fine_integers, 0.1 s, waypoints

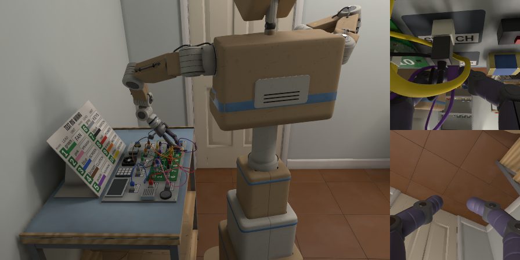R 321 -255 231, 17 4 -98, -26 97 0, 26, tips 0 -21 146, 0 21 147. L 286 331 34, -25 -63 -74, 95 -31 -6, 5, tips 0 9 144, 0 -12 145. Base. Camera -1027 427 772, 89 -12 -45, -16 -99 -5
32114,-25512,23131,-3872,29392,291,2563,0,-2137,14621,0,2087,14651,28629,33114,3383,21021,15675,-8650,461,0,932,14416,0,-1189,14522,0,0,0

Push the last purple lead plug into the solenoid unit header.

32164,-25421,23137,-3874,29329,387,2665,0,-2199,14617,0,2180,14664,28424,33166,3236,20983,15848,-8552,0,0,-1900,12645,0,2974,11648,48,-14,-2
